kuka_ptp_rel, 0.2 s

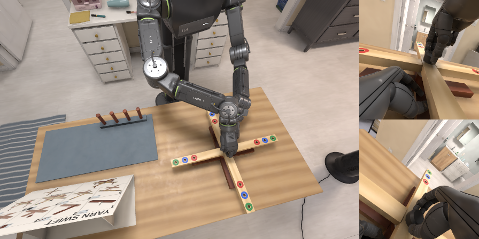R joints 74 23 -81 65 43 -68 66, 686 -150 97, -1 1 -100, 96 -29 -1, 24, tips 11 21 104, 20 57 105, 5 57 105, -8 34 50, -18 34 46. L joints 41 -1 -44 54 50 -27 41, 631 -123 30, 1 -82 -57, -100 -1 0, 5, tips 13 -27 104, 13 -52 105, 5 -37 62, -8 -34 55, -18 -33 50. Torso joints 739. Base. Camera 799 -441 767, -43 23 -88, 45 89 1

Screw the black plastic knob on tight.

R: PTP_REL {A1 0.30, A2 1.19, A3 -0.75, A4 1.25, A5 1.23, A6 2.17, A7 -2.66}
R: GRIP(22.3)
R: SET_thumb({thumb_x -2.1, thumb_y -14.6, thumb_z 4.1})
R: SET_index({index_x 2.0, index_y 9.4, index_z 2.1})
R: SET_middle({middle_x -0.1, middle_y 8.0, middle_z 2.1})
R: SET_ring({ring_x 0.1, ring_y 0.0, ring_z 0.9})
R: SET_little({little_x 0.0, little_y 0.5, little_z 1.9})
L: PTP_REL {A1 -0.04, A2 -0.01, A3 0.01, A4 0.09, A5 -0.21, A6 -0.04, A7 0.16}
L: GRIP(3.9)
